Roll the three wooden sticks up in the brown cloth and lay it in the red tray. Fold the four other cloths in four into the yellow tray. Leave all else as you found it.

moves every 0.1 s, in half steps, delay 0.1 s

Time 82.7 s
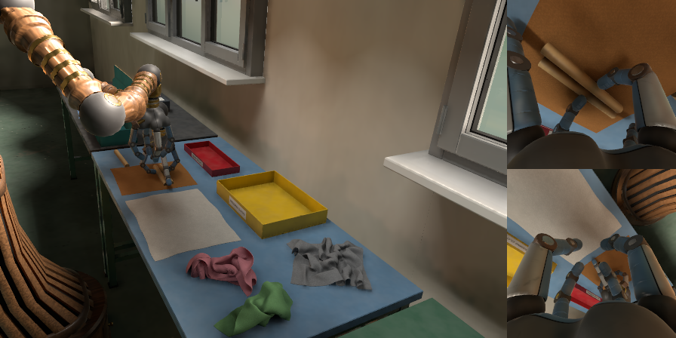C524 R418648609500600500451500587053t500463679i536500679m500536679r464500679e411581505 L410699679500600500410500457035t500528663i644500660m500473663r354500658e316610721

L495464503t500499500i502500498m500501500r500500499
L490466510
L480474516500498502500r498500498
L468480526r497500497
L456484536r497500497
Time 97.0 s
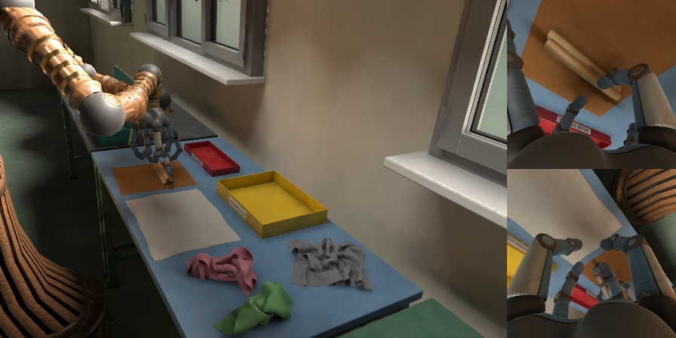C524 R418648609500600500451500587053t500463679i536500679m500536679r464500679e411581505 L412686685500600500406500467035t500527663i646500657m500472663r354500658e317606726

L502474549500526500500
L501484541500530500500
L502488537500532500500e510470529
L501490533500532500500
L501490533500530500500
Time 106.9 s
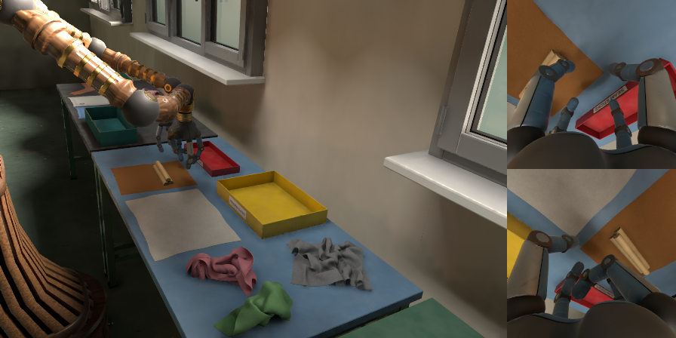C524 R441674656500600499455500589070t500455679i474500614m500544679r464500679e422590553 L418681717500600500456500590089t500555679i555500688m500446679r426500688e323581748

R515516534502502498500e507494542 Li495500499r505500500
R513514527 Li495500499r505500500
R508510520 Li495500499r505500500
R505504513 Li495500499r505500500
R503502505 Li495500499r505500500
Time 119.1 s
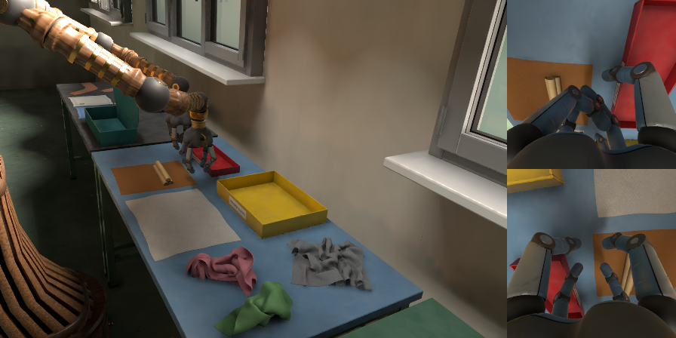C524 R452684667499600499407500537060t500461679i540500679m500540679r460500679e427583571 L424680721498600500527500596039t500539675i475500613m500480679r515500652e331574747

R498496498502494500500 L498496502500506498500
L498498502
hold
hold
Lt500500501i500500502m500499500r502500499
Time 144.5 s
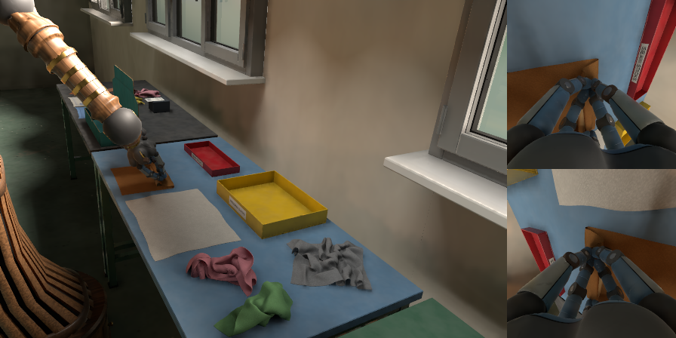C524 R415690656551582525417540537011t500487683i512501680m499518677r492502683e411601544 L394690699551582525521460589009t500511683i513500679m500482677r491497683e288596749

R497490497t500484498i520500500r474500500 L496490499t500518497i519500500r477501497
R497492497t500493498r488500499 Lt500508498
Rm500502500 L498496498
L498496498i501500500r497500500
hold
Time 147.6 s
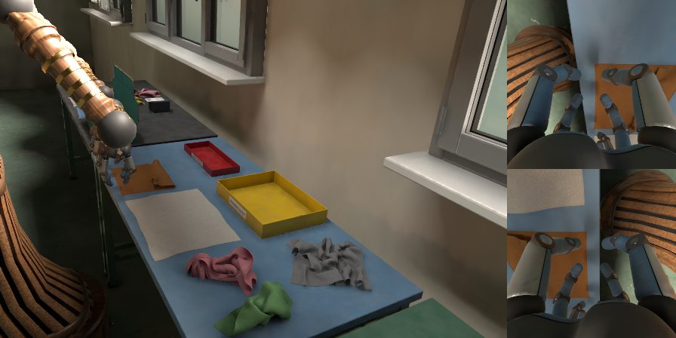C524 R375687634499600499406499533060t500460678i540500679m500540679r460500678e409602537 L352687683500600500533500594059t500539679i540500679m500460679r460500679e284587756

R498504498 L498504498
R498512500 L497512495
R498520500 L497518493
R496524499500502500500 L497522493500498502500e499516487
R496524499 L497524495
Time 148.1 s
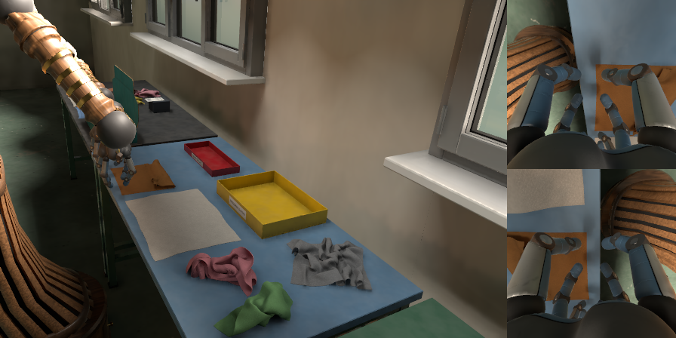C524 R375690634499600499406499533060t500460678i540500679m500540679r460500678e408602537 L352690683500600500533500594059t500539679i540500679m500460679r460500679e285588756

R494524499 L497524495500498500500
R494524499e490510500 L497522495500498500500
R496520499 L497518495
R498512500 L497514495
R498508498500502502500 L498510498
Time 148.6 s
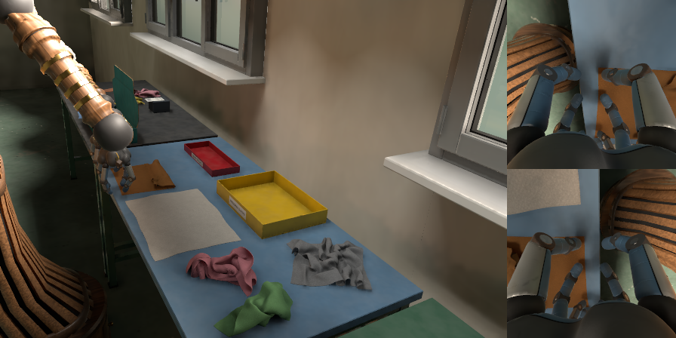C524 R374696635499600499406499534060t500460678i540500679m500540679r460500678e406604538 L351696681498600499531501595059t500539679i540500679m500460679r460500679e284592753

R498504498 L498504498
hold
hold
hold
R498502500
R498506500 L498504500
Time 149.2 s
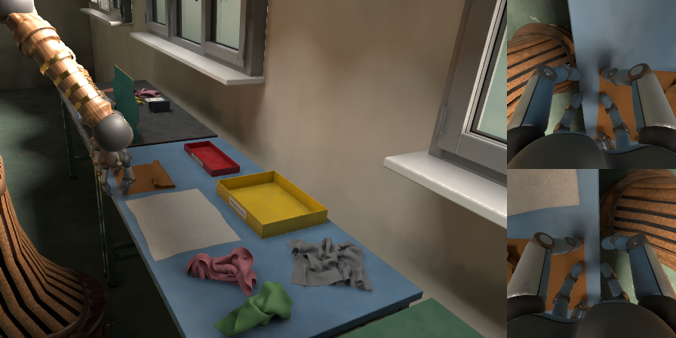C524 R374698634498600499406499535060t500460678i540500679m500540679r460500678e405605538 L351698681498600499531501595059t500539679i540500679m500460679r460500679e284593752

R498506498
R498506498r500500501 L498502498
hold
Rt500499501 L498502500
R498504498 L498504500500500502500r499500501
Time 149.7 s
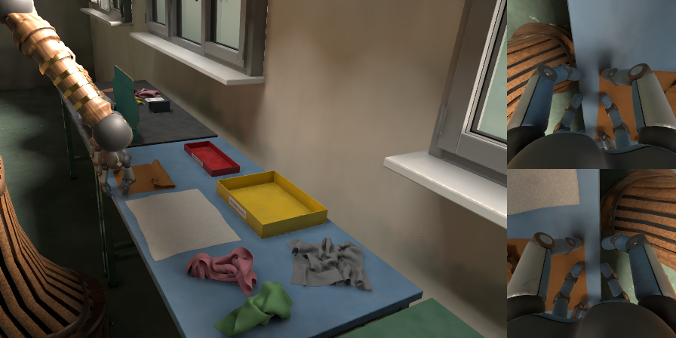C524 R374698635499600499406499535059t500461678i540500679m500540679r461500678e405605538 L351698681499600499531501595059t500539678i540500679m500460679r461500678e284593752

Rr499500501 Lr498500501
Rr498500501 L498502500t500501501
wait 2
R500504498t500504501i494500500m500495500r504500501 Lt500496501i495500500m500506500r504500501
R502502500 L502504498t500495500
R502504502t500505500i494500500m500495500r504500500 L505504497t500494500i495500500m500506499r505500500
R501504504t500506500i494500500m500495500r505499500 L504504499t500494500i494500500m500507499r505500500
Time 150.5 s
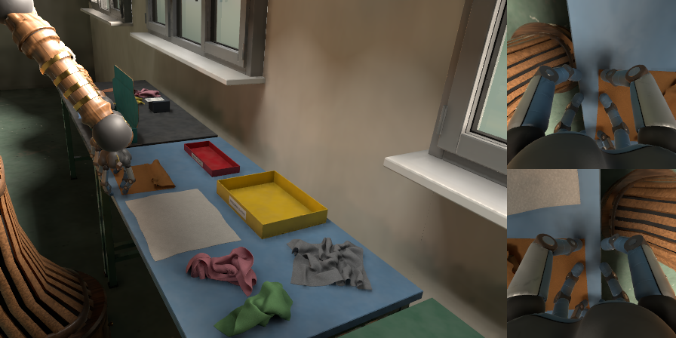C524 R375698635499600499406499535053t500464679i536500679m500536679r463501679e405605539 L352698681499600499531501595051t500536679i537500679m500464680r464500679e285593752

R503504505t500505500i494500500m500495500r505499500 L504502499t500495500i495500500r505500500
R503504505t500505500i494500499m500495500r504499500 L504502499t500495500i494500500m500505500r504501500
R502504502t500505500i494500499m500495500r504499500 L504504499t500495500i494500500m500505500r505501500
R502504502i494500500m500495500r504499501 L506504499t500495500i494500499m500505500r504501500
R501504504t500504501m500495500 L506504499t500496500i494500499m500505500r504501500
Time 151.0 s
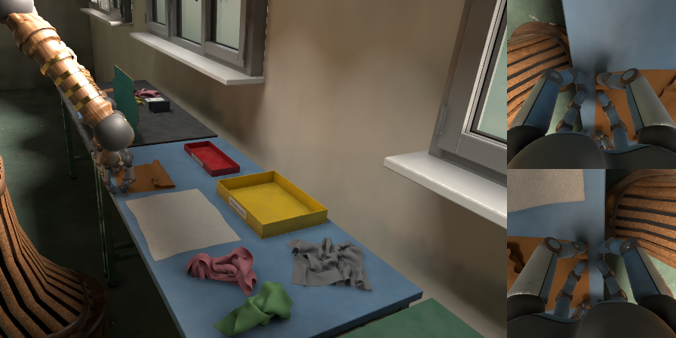C524 R376698637498600499406499535037t500473678i527500679m500530679r471501678e406605540 L354698681498600499531502595034t500527679i529500679m500472679r471499678e286593752

R503504505t500504501i495500500m500494500r504499501 L506504499t500496501i495500500m500505500r504501501
R503504503t500504501i494500500m500494500r504499501 L506504499t500496501i496500500m500505500
R501504504t500505500m500494499r504498500 L506504499t500496501i495500500m500505500r503502501
R502504502t500505500i494500499m500494499r505498500 Lt500496501i495500500m500505500r504502501
R500504500t500505500i494500499m500495499r504498500 L500504498t500496500i495500500m500505500r504502501
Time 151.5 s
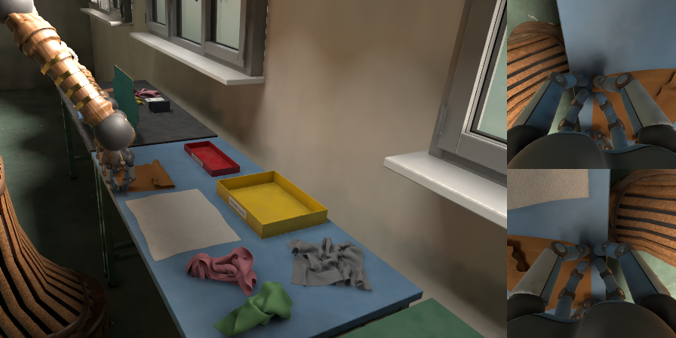C524 R377698638498600499406499535020t500481679i520500679m500521679r478502679e406605541 L356698681498600499531501595018t500518679i521500679m500479679r478498678e288593751

Rt500504501i495500500m500495501r504498501 Lt500495500i495500500m500506500r504502500
Rt500504500i495500500m500496500r504498500 Lt500495500i495500500m500506500r505502500
Rt500504500i495500500m500495500r505498500 L496502501t500495500i495500500m500506500r505502500
R497506495t500505500i494500500m500494500r505498500 Lt500495500i494500499m500506499r502502500
Rt500505500i494499500m500495500r500498500 L496504501t500495500i494500500m500506500r499502500
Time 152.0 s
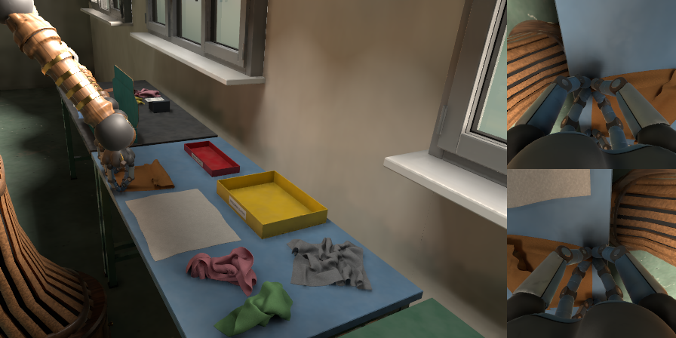C524 R377698639498600499406499535006t500489679i513501679m500514679r483502679e406605542 L356698681498600499531502595003t500511679i515500679m500487680r483498679e288593751

Rt500506499i492499500m500494499 Lt500494499i493500499m500507500
Rt500508500i491499500m500491500 Lt500492500i492500499m500508500
Rt500508499i491499499m501491500 Li490500500m500509499
Rm501490498 L498508500t500496497i489500498m500505498
Rt500510495i489499495m502490493r507500497 Lt500490495i490501493m501511495r507501497
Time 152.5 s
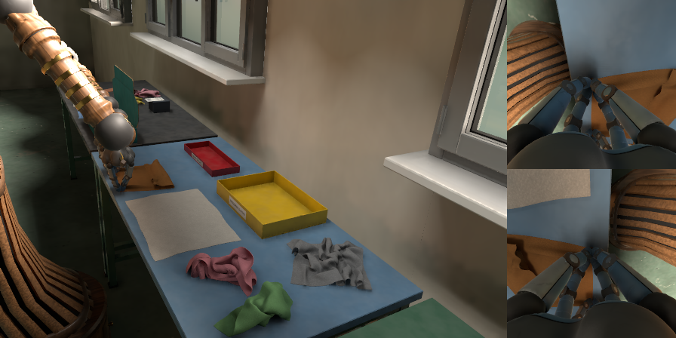C524 R377697639498600499406499535001t500491683i509501683m498511683r482500679e406605542 L356697681498600499531502595000t500509683i512499683m499490683r481499680e288593751

Rt500514493i484499492m502486491r511500495 Lt500486493i486501490m503516492r511500495
Rt500516492i481499490m503483489r513500493 Lt500483492i482501487m503519490r513500493
Li482501489
Lm502518491
hold
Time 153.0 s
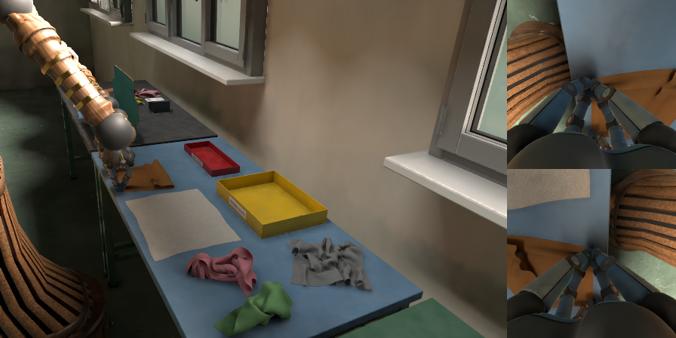C524 R377697638498600498406499535000t500492683i509502683m496509682r484501679e406605542 L356698681498600499531502595000t500508683i511499682m498492683r484498679e288593751

hold
R498504500502498498500 L500502500
R500492502 L503490503502500498500
R503478503502496498500 L507476504
R507466504502496500500 L509466504500502498500
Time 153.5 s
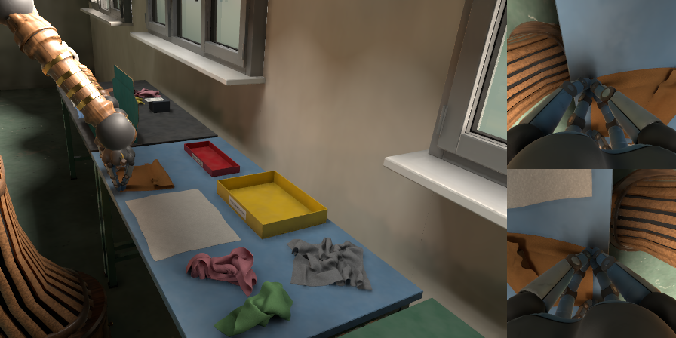C524 R378696639499600499406500534000t500492683i509502683m496510682r484501679e406605542 L357696681498600500532501595000t500508683i511498682m497492683r484498678e288593752

R513464505 L515464507500502500500
R519466508499500504500 L521466509499500504500
R522470511 L522470511
R526470512497500503500 L524472511499500504500
R526470512497500503500 L526470512497500503500
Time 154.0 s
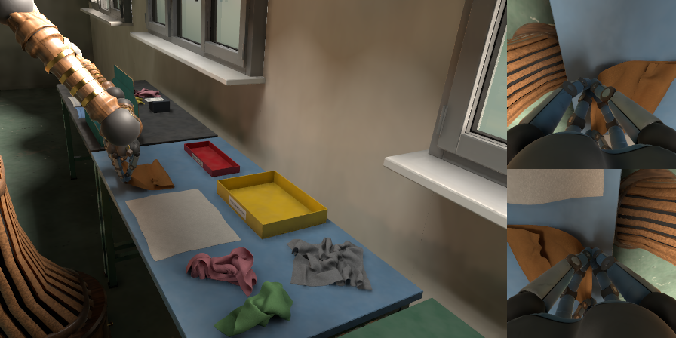C524 R383687642497600499405498532000t500492683i509502683m496510682r484501679e410601542 L362687684497600499532502595000t500508683i511498682m497492683r484498678e292589754

R524472511499500504500 L526470512497500503500
R524474511499500504500 L524472511499500504500
R526474512497500503500 L524474511499500504500
R524476511 L524478511
R522480511500500502500 L522480511500500502500
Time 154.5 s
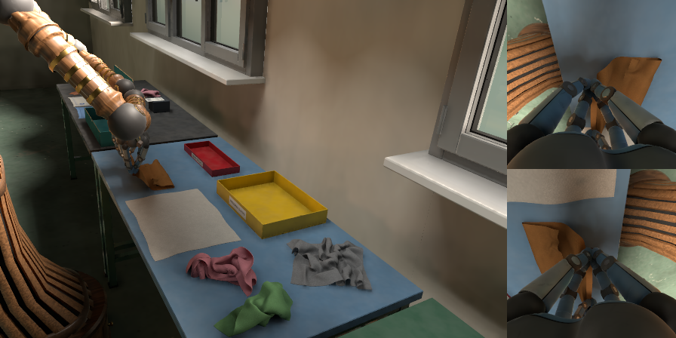C524 R390679645493600497406495532000t500492683i509502683m496510682r484501679e414598546 L369679688493600497532505595000t500508683i511498682m497492683r484498678e297585756

R517486508 L517484508
R511490504 L511490504500500502500
R504494501500500500500 L504496501
hold
hold
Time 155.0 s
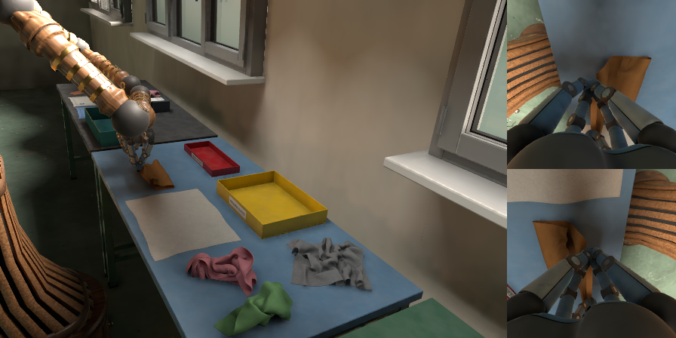C524 R394676647492600496406494532000t500492683i509502683m496510682r484501679e416596547 L373676689491600497532506595000t500508683i511498682m497492683r484498678e300583756

hold
hold
hold
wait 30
R510492502500500502500 L509492504
R519486506r512498494 L519486508498500502500
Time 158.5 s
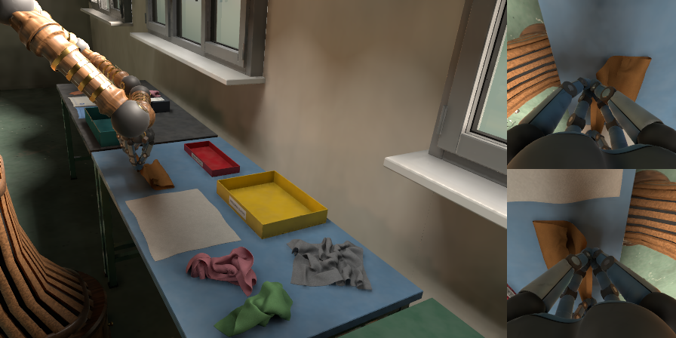C524 R394676647492600496406494532000t500492683i509502683m496510682r484502678e416596547 L373676689492600497532506595000t500508683i511498682m497492683r484498678e300583756

R530484511500500502500 L528484512
R538484512497500503500 L535482516500500502500
R540484513 L539484519499500504500
R540488515500500502500 L537488518
R538490514500500502500 L537490518500500502500
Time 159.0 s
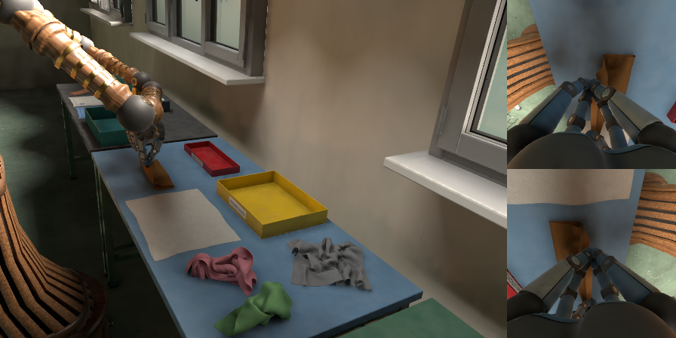C524 R404672651489599495406492532000t500491683i509502683m496510682r484502679e419593551 L383672694489599495532508594000t500508683i511498682m497492683r484498678e306580756

R538492514500500502500 L537492518500500502500
R539496517499500504500 L537496518500500502500
R539502517 L537500518498500502500
R539506517498500502500 L539506521497500503500
R537508516498500502500 L539510519
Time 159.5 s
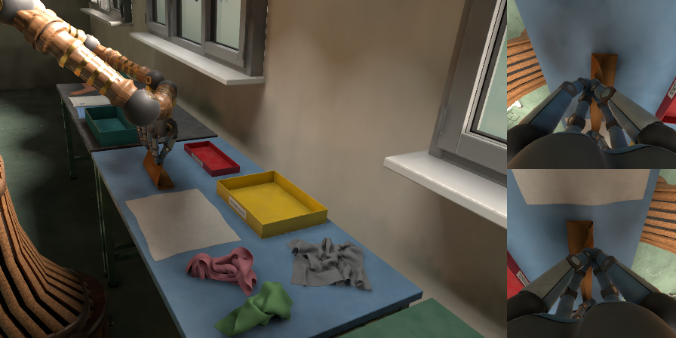C524 R415672656486599493406489532000t500491683i509502683m496510682r484502679e422590556 L394672699486599493531511594000t500508683i511498682m497492683r484498678e314579754

R539512519500500502500 L537512518500500502500
R537516518499500504500 L535514518500500502500
R535516516 L533516517500500502500
R532518513500502502500 L533518517500500502500
R530522515 L532522515500500502500
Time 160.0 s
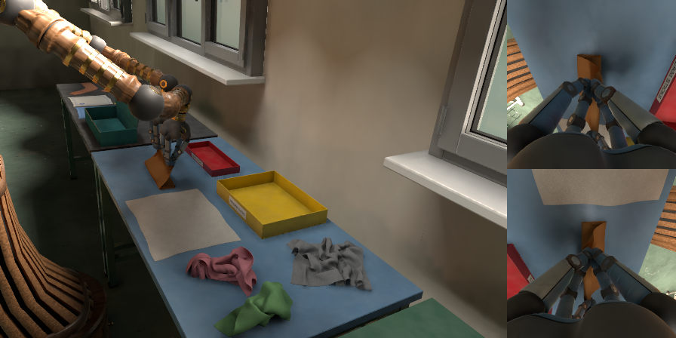C524 R425676661482598492406486532000t500491683i509502683m496510682r484502679e424588564 L404676705482598492531514594000t500508683i511498682m497492683r484498678e322579749

R530526515500500502500 L528526514500500502500
R528530512 L526530514500500502500
R526534512498500500500 L526534514
R522536511498500502500 L524534511500500500500
R521534509 L520534510500498502500
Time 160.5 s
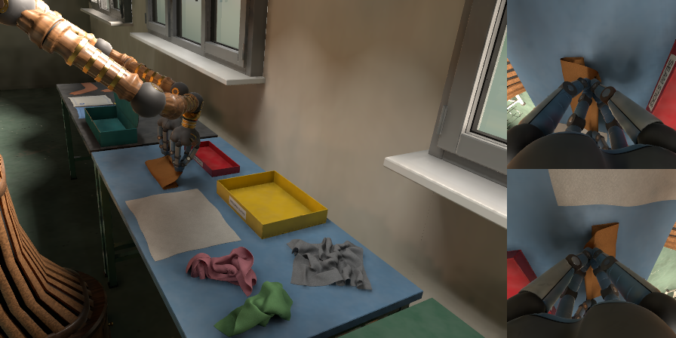C524 R434685665480597490407484533000t500491683i509502683m496510682r484502679e423588573 L413685709480597490531516594000t500508683i511498682m497492683r484497678e331580743

R517530506500500500500 L517532508
R513528505 L513528507500500500500e528502473
R507520504 L507520506
R504514501500500500500 L503512503
R502506500 L500506500
